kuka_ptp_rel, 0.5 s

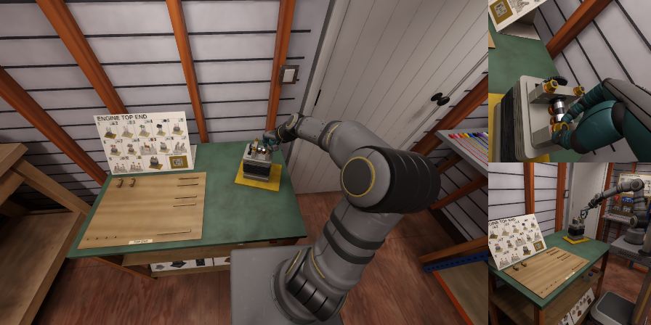R joints 44 17 43 108 18 29 -47, 523 22 228, 1 1 -100, 88 47 1, 5, tips 13 28 105, 13 52 105, 6 38 58. Torso joints 577. Base. Camera 17 154 746, 65 -4 -76, -6 -100 0

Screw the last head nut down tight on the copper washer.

GRIP(0.8)
SET_thumb({thumb_x -12.0, thumb_y 5.6, thumb_z -0.2})
SET_index({index_x 11.6, index_y -5.3, index_z -0.3})
